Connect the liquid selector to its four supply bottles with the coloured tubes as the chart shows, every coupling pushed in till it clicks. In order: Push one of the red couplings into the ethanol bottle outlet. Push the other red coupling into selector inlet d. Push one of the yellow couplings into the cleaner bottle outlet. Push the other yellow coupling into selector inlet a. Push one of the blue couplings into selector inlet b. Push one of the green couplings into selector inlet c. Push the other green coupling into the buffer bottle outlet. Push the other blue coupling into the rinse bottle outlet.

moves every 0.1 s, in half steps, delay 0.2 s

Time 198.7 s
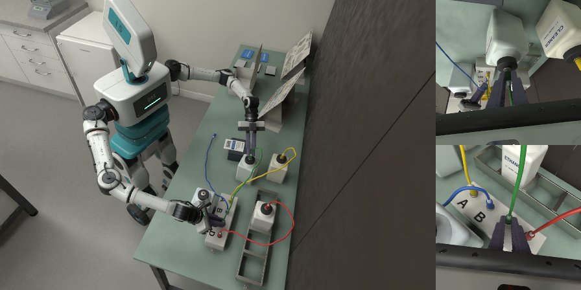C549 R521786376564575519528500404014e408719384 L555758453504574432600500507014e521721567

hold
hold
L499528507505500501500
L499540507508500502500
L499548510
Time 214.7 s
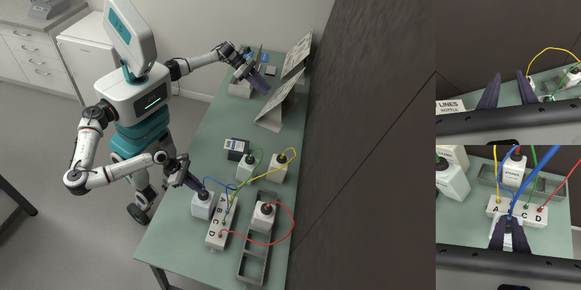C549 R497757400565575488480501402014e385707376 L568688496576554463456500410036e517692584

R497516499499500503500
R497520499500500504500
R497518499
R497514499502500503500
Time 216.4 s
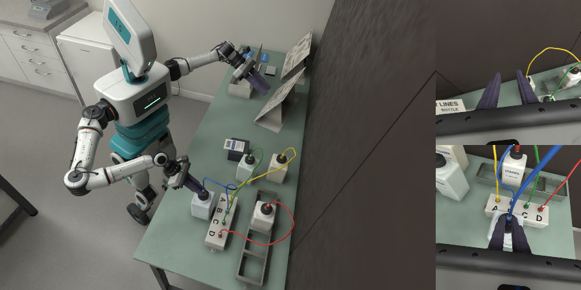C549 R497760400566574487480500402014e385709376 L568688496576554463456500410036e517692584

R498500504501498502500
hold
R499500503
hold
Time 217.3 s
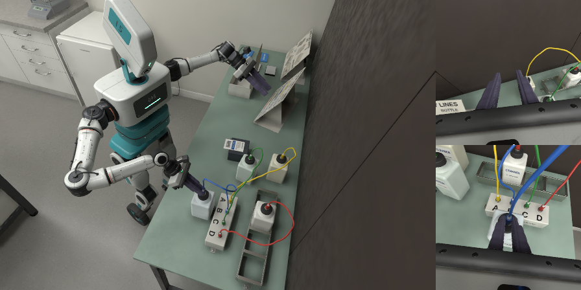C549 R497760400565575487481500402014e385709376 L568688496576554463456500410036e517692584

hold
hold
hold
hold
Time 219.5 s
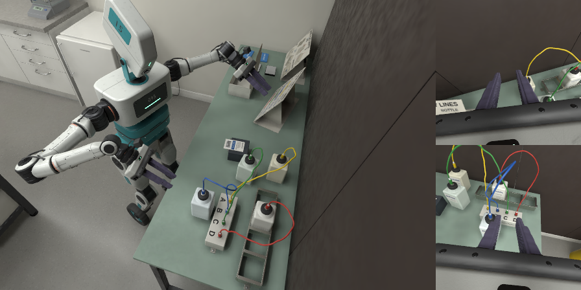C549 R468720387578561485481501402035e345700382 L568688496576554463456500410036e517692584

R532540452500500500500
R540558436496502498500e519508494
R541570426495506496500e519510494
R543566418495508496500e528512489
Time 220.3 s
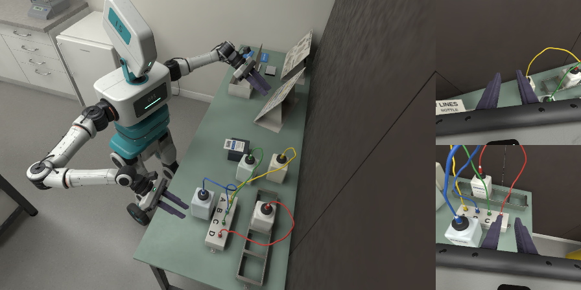C549 R483741362577561480476498403029e355703379 L568688496576554463456500410036e517692584

R572584505508508523500
R570588529510508526500
R564584540510506526500
R556574533507504521500
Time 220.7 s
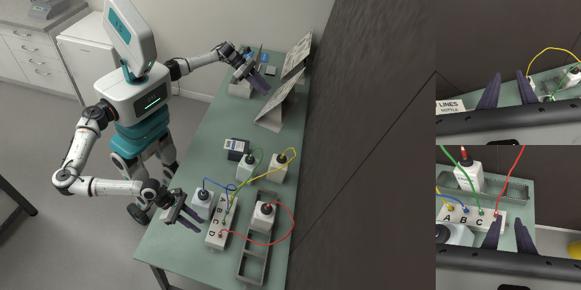C549 R499758358566572480471499404029e376707375 L568688496576554463456500410036e517692584

R547560522504504516500
R528534512502502508500
R510510506501500502500
R500500500
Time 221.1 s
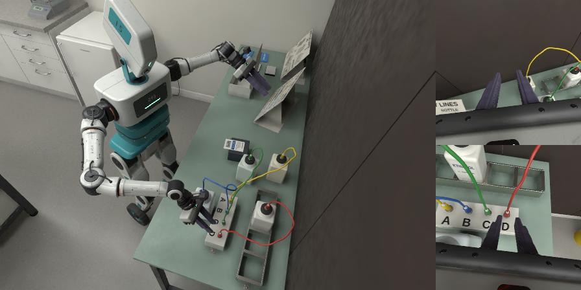C549 R510773364554582482469500405029e397710378 L568688496576554463456500410036e517692584

hold
R503502498
R513508495
R523516492
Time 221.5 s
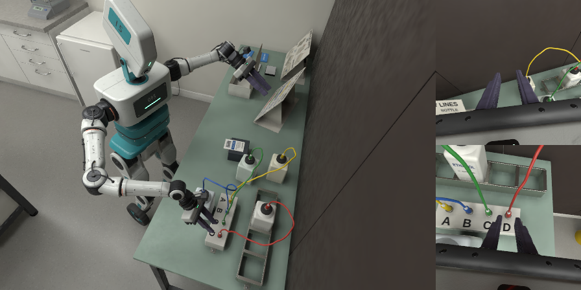C549 R510773365554582482469500405029e399711379 L568688496576554463456500410036e517692584

R529520490
R529522490
R527522491499500498500
R527518491
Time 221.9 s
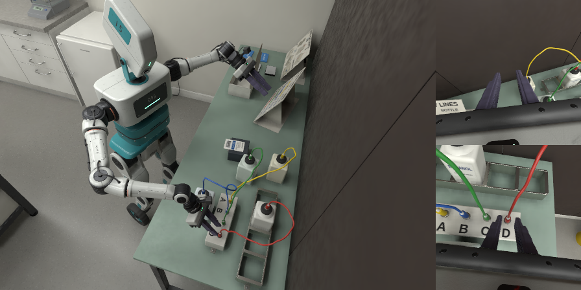C549 R516777363554582482469500405029e404712381 L568688496576554463456500410036e517692584

R517510493
hold
R500500500
hold
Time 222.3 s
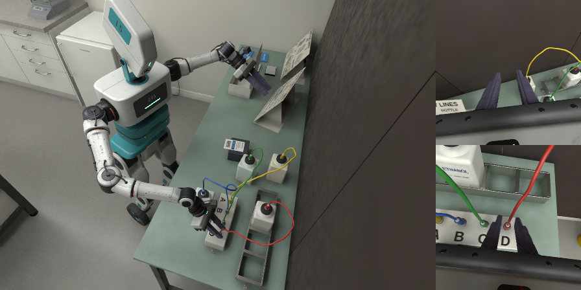C549 R520780361554582482469500405029e409715384 L568688496576554463456500410036e517692584

R500502500500502500470
hold
hold
hold
hold
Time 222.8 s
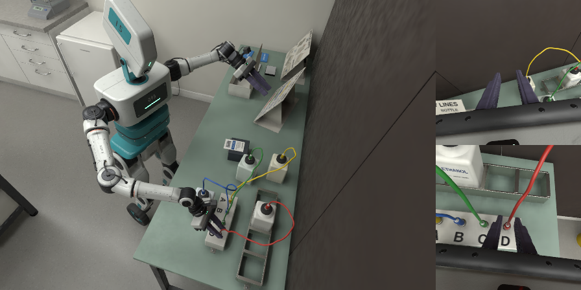C549 R520780361554582482468500405017e409715384 L568688496576554463456500410036e517692584

hold
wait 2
R496518500501500502500
R491536500503500505500
R488546500502500508500
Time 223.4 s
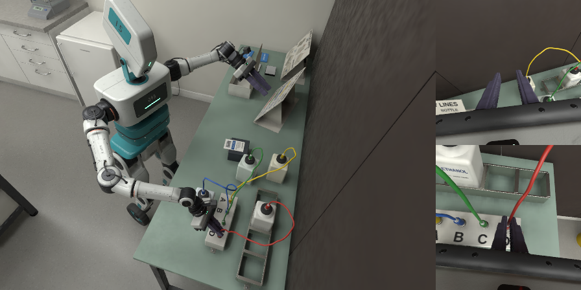C549 R520780361555582481468500405008e409715384 L568688496576554463456500410036e517692584

R488554500503500510500
R487556498
hold
hold
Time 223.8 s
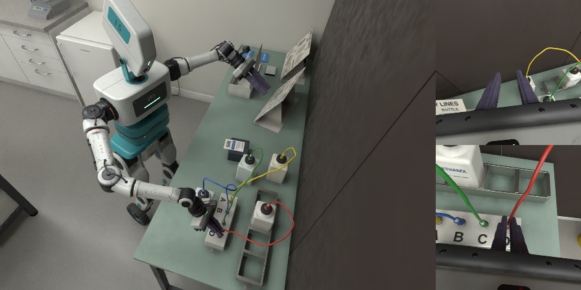C549 R520781361555582482468500405008e410715384 L567688497576553463456499410036e517692584

R488552500
R493530499501500506500
R500508500499500503500
R501502502
hold
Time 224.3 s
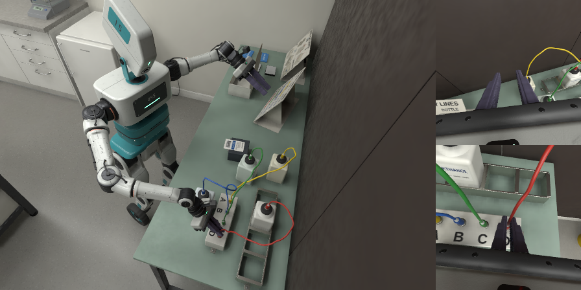C549 R520781361555581482469500405008e409715384 L568688496576554463456500410036e517692584

R500500500500500500500
hold
R500500500500500500522
hold
hold
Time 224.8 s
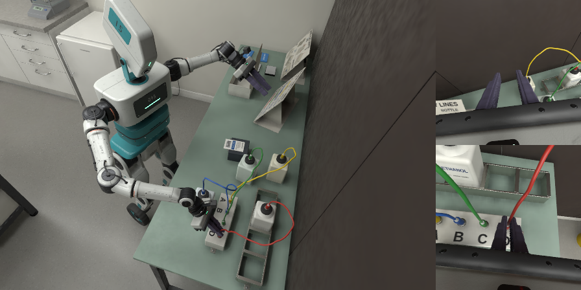C549 R520781361554582482468500405008e409715384 L568688496576554463456500410036e517692584

hold
hold
hold
hold
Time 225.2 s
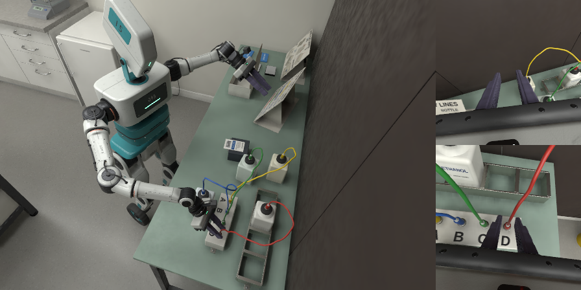C549 R520781361554582482468500405030e409715384 L568688496576554463456500410036e517692584

hold
R496496500
R474474503499500498500
R451446503500500496500
R437422494496498484500
R437408486489498472500
R435404482486498464500
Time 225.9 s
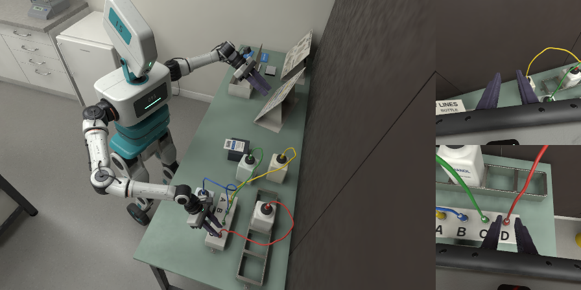C549 R516777362555581481468500405030e402712380 L568688496576554463456500410036e517692584

R432404486487498466500
R425410494490498474500
R419418503496500484500
R412426504
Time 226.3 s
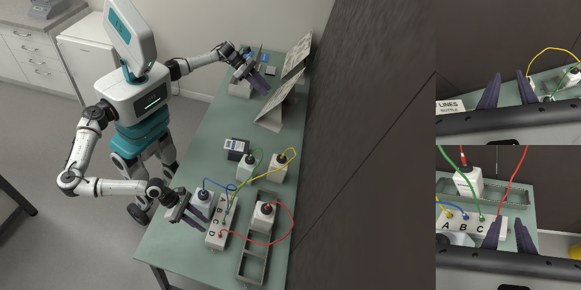C549 R500754358573563475469499405030e376709376 L568688496576554463456500410036e517692584

R411432502504500502500
R422440501504500507500
R440450500504500507500
R466470501
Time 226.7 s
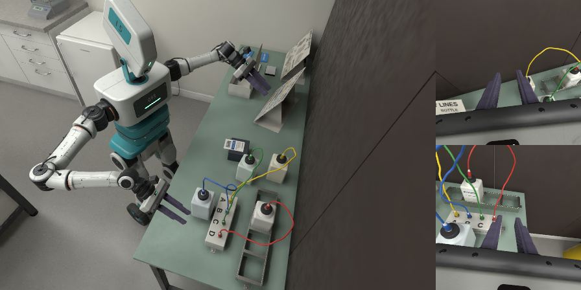C549 R481738359577558474469499405030e354704379 L568688496576554463456500410036e517692584

R488490500
hold
hold
L471508482510518494494
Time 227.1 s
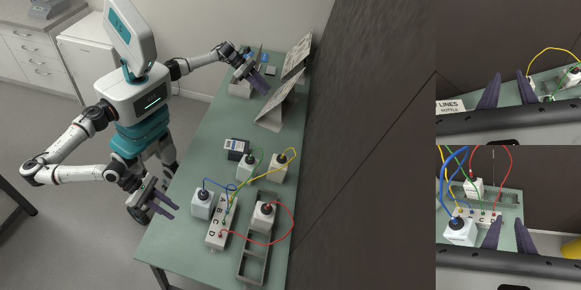C549 R473730359575561475469500405030e348702381 L568688496576554463456500410036e517692584

L446516462521538488500
L452524452526546485500
L469528446525546483500
L481534446524548482500
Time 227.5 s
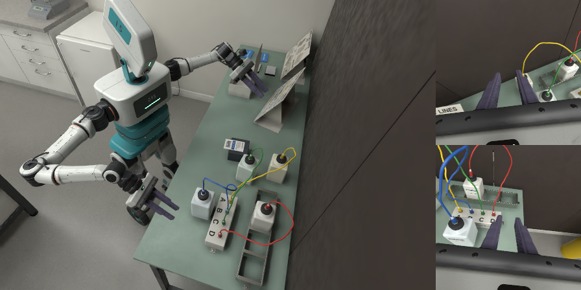C549 R473731359575561475469500405030e348702381 L562690492573554457444509417036e517693585

L484536452523548480500
L482534457523548480500
L479532459522548478500
L479532459519546477500
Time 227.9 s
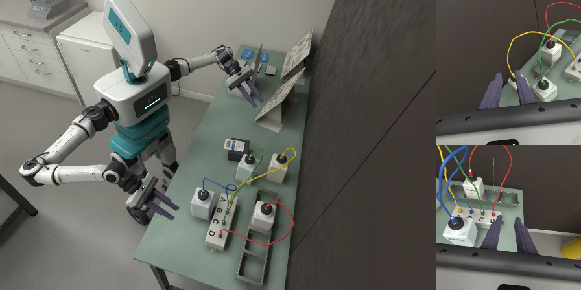C549 R473731359575561475469500405030e348702381 L557697480562554443422532445030e517696585

L480532461518546476500
L481530463519546473500e500504500
L480530465519546473500
L479528464517546474500
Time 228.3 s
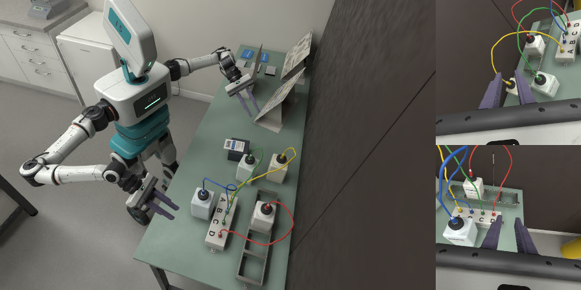C549 R473731359575561475469500405030e348702381 L553704471549555432417552482030e517698585

L479530464516546472500
L482532464515546470500
L482530464514546469500
L484530463514544469500
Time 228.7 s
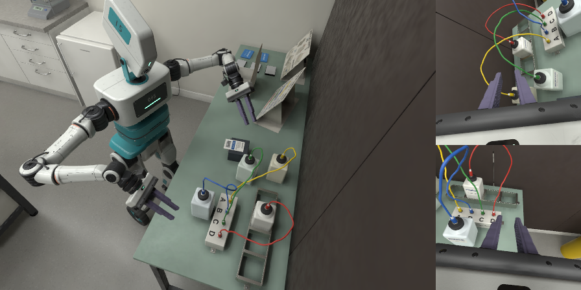C549 R473731359575561475469500405030e348702381 L549711463536556425429569517030e518700584

L484530463513544467500
L485532462512544465500
L488532463512542465500
L488534463514542464500
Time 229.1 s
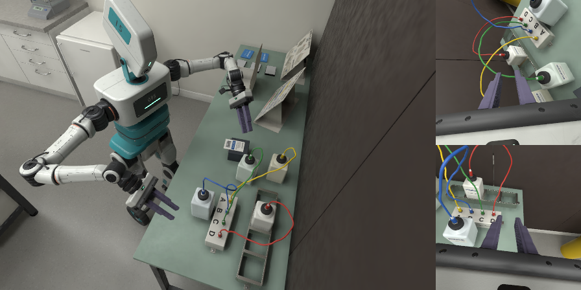C549 R473731359575561475469500405030e348702381 L545717455523558422458579546030e520702579

L487536461513542463500
L489538460513540463500
L488540463512538461500e508500466
L485544465512538461500
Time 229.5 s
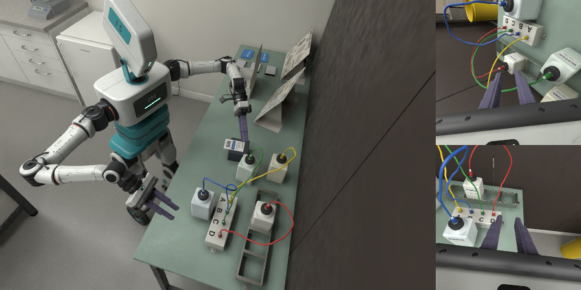C549 R473731359575561475469500405030e348702381 L542725446514561422498579561030e523704571

L483544466512538461500
L478550466514536460500
L474554466516536459500
L471558466518536460500
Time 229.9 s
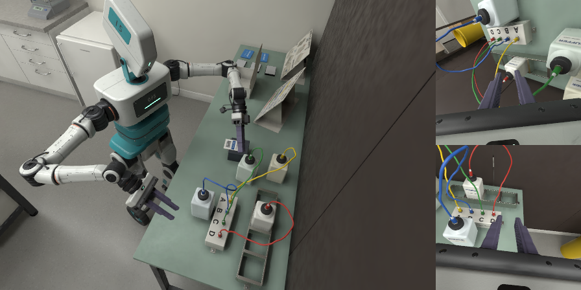C549 R473731359575561475469500405030e348702381 L539734438509565425538567563030e524705562

L471562466518534460500
L472566463519532461500
L472572459522532462500
L473580449522532462500
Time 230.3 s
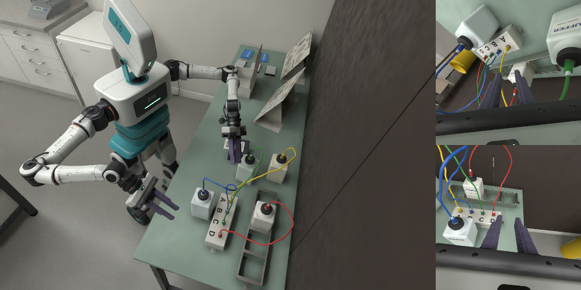C549 R473731359575561475469500405030e348702381 L533747431511572432572542556030e525706552

L479584443524532466500
L492576442519526473500
L504558450512516481500
L505532472507508492500
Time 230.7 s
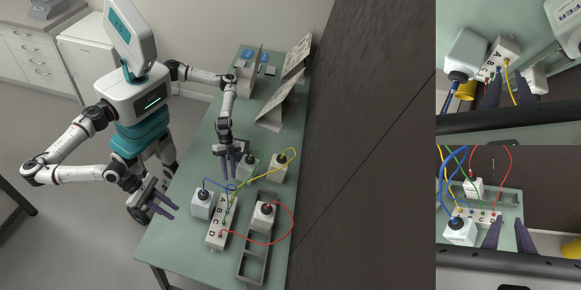C549 R473731359575561475469500405030e348702381 L528762421516579440590514542030e523708534

L502510492
hold
hold
L504508486
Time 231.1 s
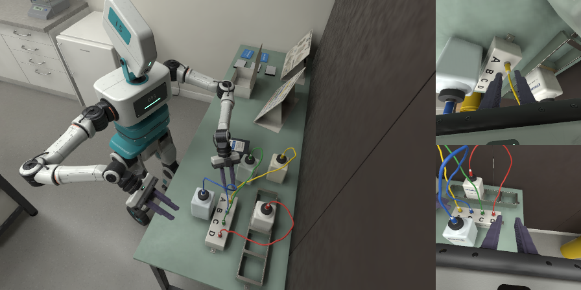C549 R473731359575561475469500405030e348702381 L528773413518582446595500532030e520710524

L507516475
L506522471
L509522472
L507520473
